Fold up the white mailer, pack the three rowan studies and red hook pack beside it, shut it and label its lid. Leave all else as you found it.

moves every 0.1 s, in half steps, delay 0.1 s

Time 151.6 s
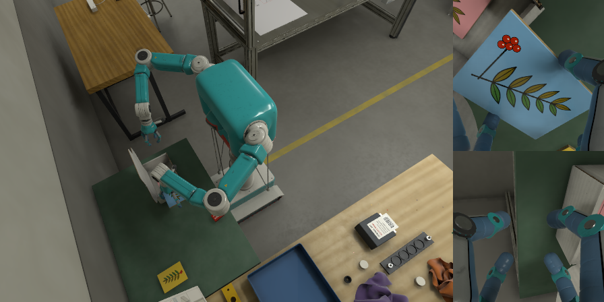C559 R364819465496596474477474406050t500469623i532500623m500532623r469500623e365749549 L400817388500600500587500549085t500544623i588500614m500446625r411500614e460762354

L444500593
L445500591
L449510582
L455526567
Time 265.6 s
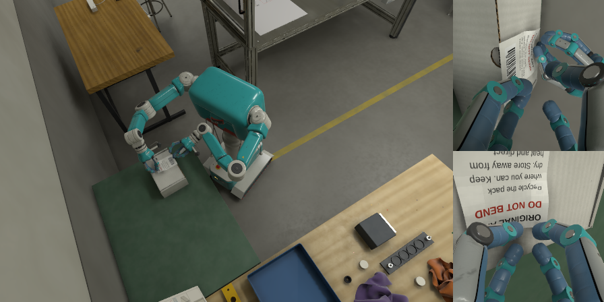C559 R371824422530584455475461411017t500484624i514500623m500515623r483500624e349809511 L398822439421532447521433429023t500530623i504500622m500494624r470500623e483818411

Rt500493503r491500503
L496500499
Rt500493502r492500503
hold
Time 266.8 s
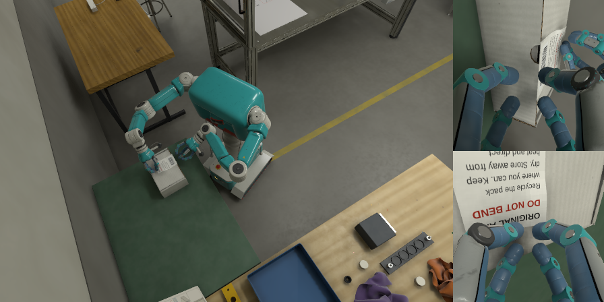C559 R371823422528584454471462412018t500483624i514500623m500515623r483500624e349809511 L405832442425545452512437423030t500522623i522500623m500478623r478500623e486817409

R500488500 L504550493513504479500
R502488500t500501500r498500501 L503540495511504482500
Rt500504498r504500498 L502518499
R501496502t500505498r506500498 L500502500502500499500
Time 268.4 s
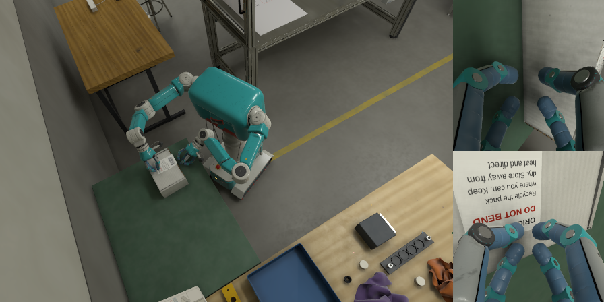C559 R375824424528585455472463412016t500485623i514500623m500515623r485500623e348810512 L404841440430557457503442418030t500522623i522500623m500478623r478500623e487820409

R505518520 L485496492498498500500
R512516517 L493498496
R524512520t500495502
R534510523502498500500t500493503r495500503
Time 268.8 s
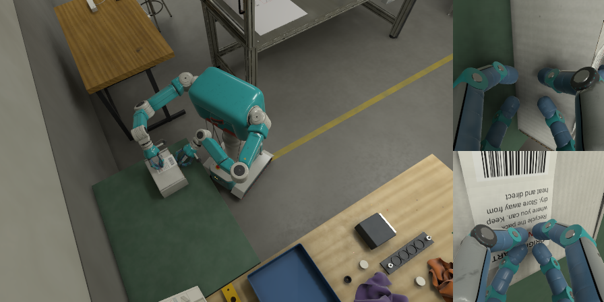C559 R378825428528585455471462412011t500490621i514500623m500515623r490500621e346812515 L402841439431557456503442419030t500521623i522500623m500478623r478500623e486820410

R536510523t500492503r493500503 Lt500501501
R536510523t500491504
R536510523t500491504r492500504
R536510521t500490504r492500504
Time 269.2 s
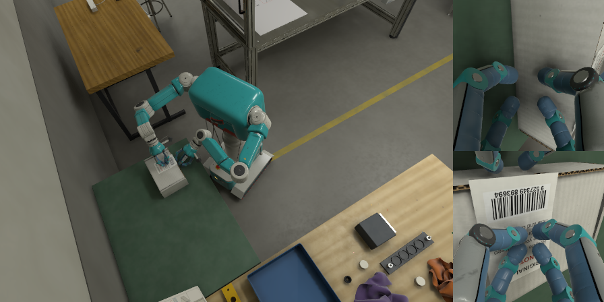C559 R385825433528585454472462412012t500489621i514500623m500515623r488500621e345814516 L402841439431557456503442419030t500521623i522500623m500478623r478500623e486820410

R535510519t500490504r491500504
R525504508t500490505
R514494495t500489505
R501486486t500489505r492500503 Lt500502500
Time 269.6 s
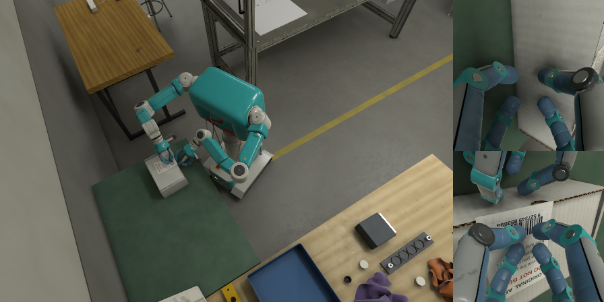C559 R390824435528585455472462412016t500485623i514500623m500515623r483500624e346813515 L402841439431557456504442419030t500521623i522500623m500478623r478500623e486820410

R489482479r495500502
R476486465r502500499 Lt500502501
R467494451t500503498r505500498 Lt500502501
R462498443t500507497r506500498
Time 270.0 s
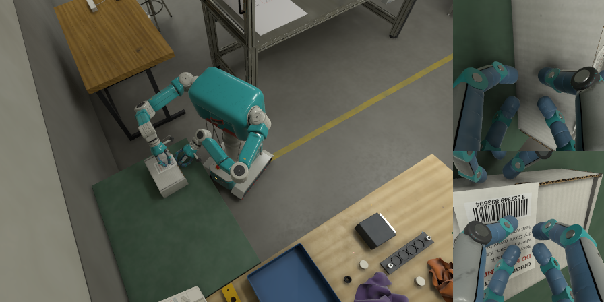C559 R385822427528585456472463411024t500478626i514500623m500515623r481500625e349810511 L402841438431557456503442419030t500522623i522500623m500478623r478500623e486820410

R464498446t500507497
R479498468t500505498r502500499
hold
hold
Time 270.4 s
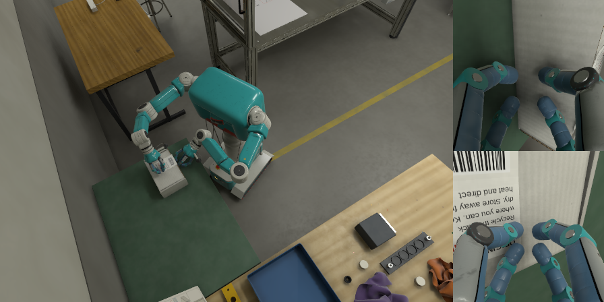C559 R380822419529585456472463411016t500485623i514500623m500515623r485500623e353808507 L402841438431557456503442419031t500522623i522500623m500478623r478500623e486820410

L500498500
R500500502
R498508501
R498516501
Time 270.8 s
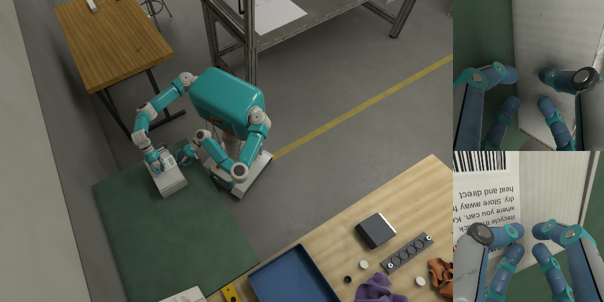C559 R380823420528585455472463411016t500485623i514500623m500515623r485500623e353809508 L402841438431557456503442419031t500522623i522500623m500478623r478500623e486820410

R497516505
R498516510
R509514515
R522512520t500496502r496500502
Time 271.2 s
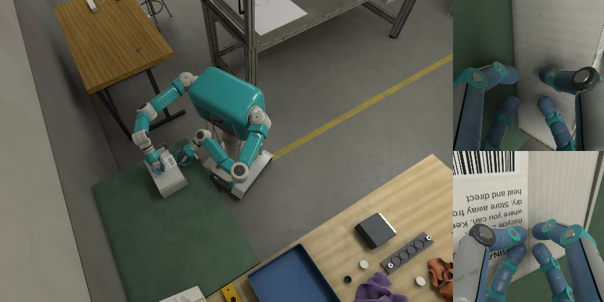C559 R380825421528585455472462412011t500490621i514500623m500515623r489500621e351811509 L402841438431557456503442419031t500522623i522500623m500478623r478500623e486820410

R532512522t500493503r494500503
R536510523t500492504r493500504e492508508 Lt500500501
R537510524502500500500 Lt500500501
R537510524t500491505r492500504 Lt500499500
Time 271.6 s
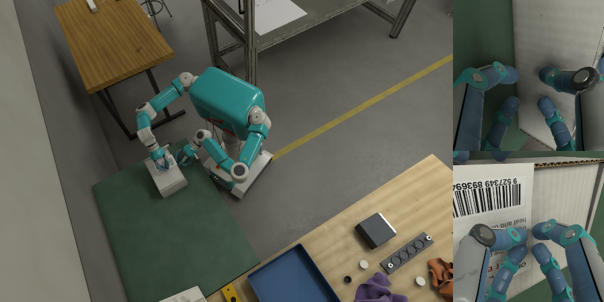C559 R387825426528585454472462412012t500489621i514500623m500515623r489500622e349812511 L402841438431557456503442419031t500522624i522500623m500478623r478500623e486820410

R537512524t500490505r492500504 Lt500500499
R536510521t500490505r491500504
R525500508t500489505r491500504 Lt500501500
R512492495t500488505r491500504
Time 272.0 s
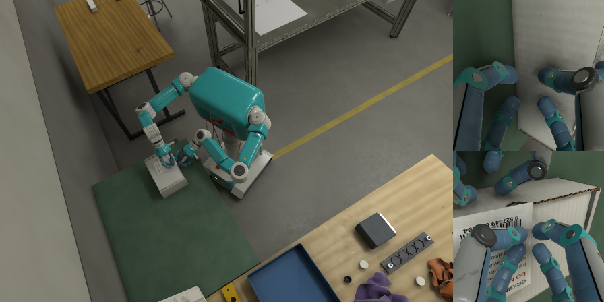C559 R393825429527585455472462412013t500488623i514500623m500515623r486500623e349812511 L401841438431557456503442419030t500521623i522500623m500478623r478500623e486820410

R485486494t500488504
R458484502
R432488508t500495501r502500499
R421494510t500505498r505500497
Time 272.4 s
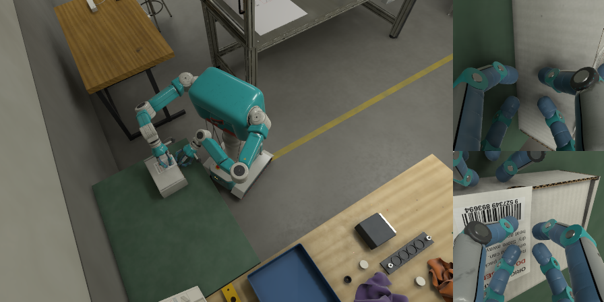C559 R385822429528585455472463412025t500477626i514500623m500515623r479500626e348811513 L402841438431557456503442419030t500522623i522500623m500478623r478500623e486820410

R429504512t500508497r506500497
R446514511t500508497
R469518511
R486518513
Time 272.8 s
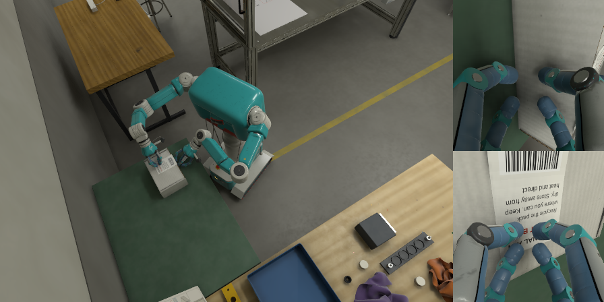C559 R373824431528585455472462412014t500487622i514500623m500515623r486500623e344813518 L402841438431557456503442419030t500522623i522500623m500478623r478500623e486820410

R508516516
R526512521t500496502
R536510523t500494503r494500503
R538510522t500492504r493500503
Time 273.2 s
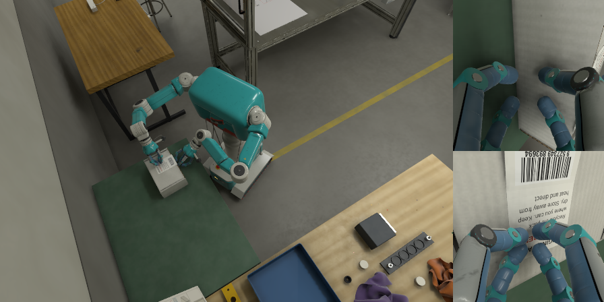C559 R376825435527585454472462412011t500490621i514500623m500515623r490500621e342814520 L402841438431557456503442419030t500522623i522500623m500478623r478500623e486820410

R538510522t500491504r492500504
R537510524t500490504r492500504
R537510524t500490504r491500504e496506507
R536510521t500489505r491500504e497504505
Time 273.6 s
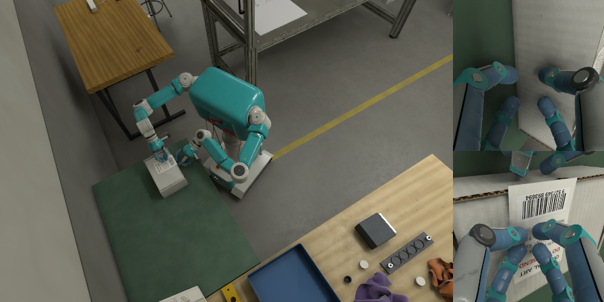C559 R383825439527585454472461412013t500489621i514500623m500515623r488500622e342815521 L402841438431557456503442419030t500522623i522500623m500478623r478500623e486820410

R529504509r491500504
R517494498t500489505r491500504
R508484492t500489505
R504474493t500491503
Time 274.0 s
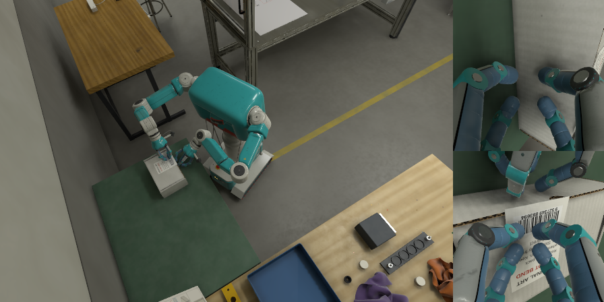C559 R386824439527585455472463412019t500482625i514500623m500515623r481500625e342813520 L401841438431557456503442419030t500521623i522500623m500478623r478500623e486820410

R503464497r501500499
R500460500t500504498r505500498
R500474500t500507497r506500498
Rt500507497
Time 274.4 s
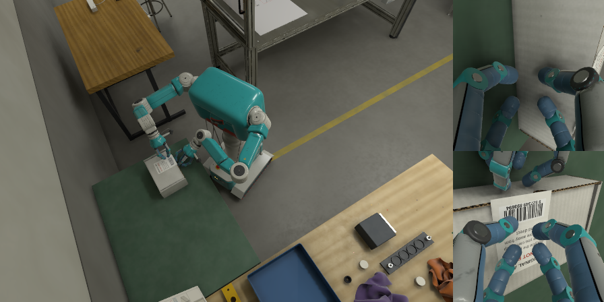C559 R386817439528585455472463412020t500481625i514500623m500515623r483500624e343809518 L401841438431557456503442419030t500522623i522500623m500478623r478500623e486820410

hold
Rt500502499r501500499
R499494506t500497500i505500500m500505500r496500499 L503498503t500505500i504500500m500496500r496500500
R489474520t500488500i513500500m500513500r487500499 L512498509t500515499i513500500m500487500r487500500e502494499
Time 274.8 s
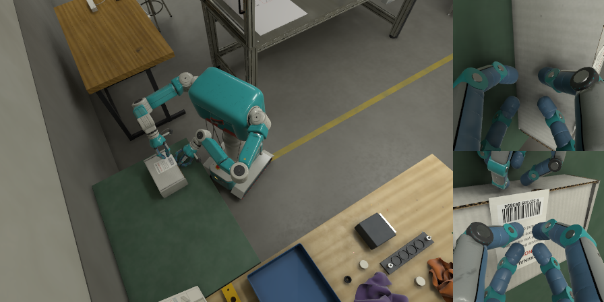C559 R386817439528585455472463412017t500484623i515500623m500515623r485500623e343809518 L402841438431557456503442419032t500522623i523500623m500478623r478500623e486820410

R477454534t500480500i521500500m500521500r479500500 L525494514t500516499i514500500m500485500r486500500
R474444541498500500500t500482500i519500500m500519500r481500500 L541480510t500511500
R473446543 L551468500
R474446541m500506500r494500500 L561450486
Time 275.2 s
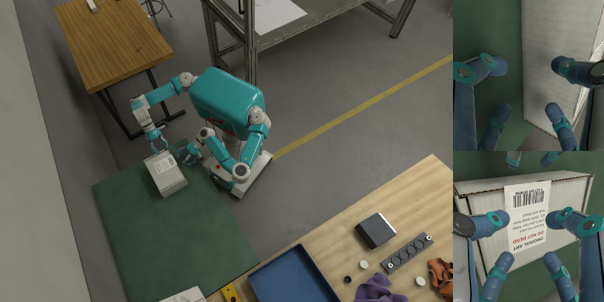C559 R380807447528585455472462412056t500465623i534500623m500534623r466500623e340804524 L410837440431557456503442419060t500537623i536500623m500464623r465500623e490818408

R472446540 L568436475
R472446540500500498500 L571430470t500499500e578450478
R474450537 L566436473
R486466525 L543458486
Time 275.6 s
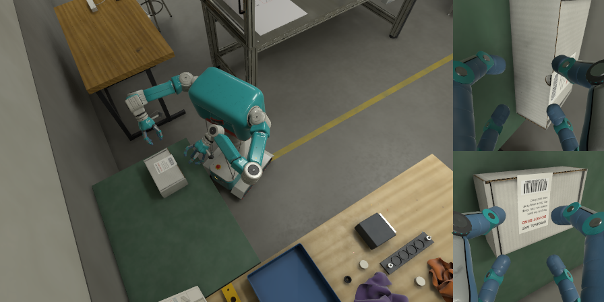C559 R374796456529584455472462412060t500463623i537500623m500536623r464500623e337799529 L424824434431557456503442419061t500537623i536500623m500463623r464500623e506808403

L515484497
hold
R500498500
hold
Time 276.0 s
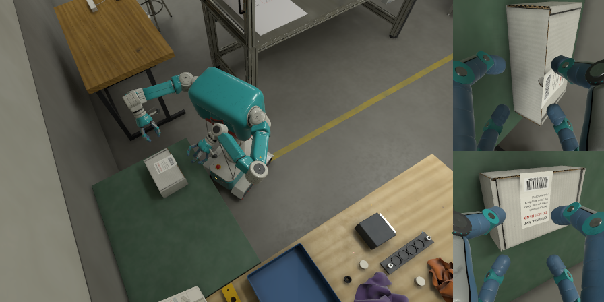C559 R374795457529585455472462412060t500463623i537500623m500536623r464500623e337798530 L426822434431557456503442419061t500537623i536500623m500463623r464500623e508807403

hold
L500498500
hold
hold
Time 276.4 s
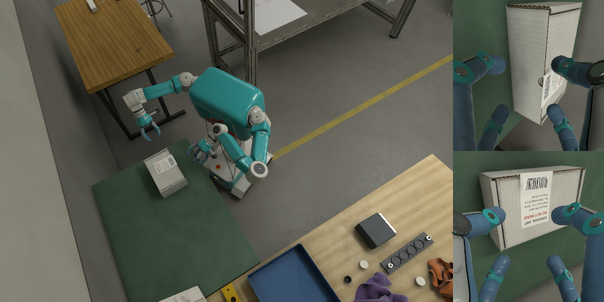C559 R374795457529585455472462412060t500463623i537500623m500536623r464500623e337798530 L426822434431557456503442419061t500537623i536500623m500463623r464500623e508807403

hold
hold
hold
hold
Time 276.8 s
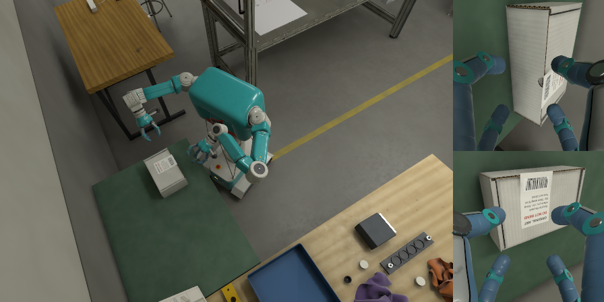C559 R374795457529585455472462412060t500463623i537500623m500536623r464500623e337798530 L426822433431557456503442419061t500537623i536500623m500463623r464500623e508807403

done
